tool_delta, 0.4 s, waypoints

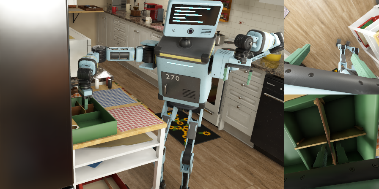R -296 792 1652, 0 100 0, -51 0 86, 24. L 532 523 1512, 0 100 0, -93 0 37, 110. Base. Camera 848, 2 39 92, 100 -6 0

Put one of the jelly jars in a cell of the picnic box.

R502502442500500500500 L500500500 B500500500
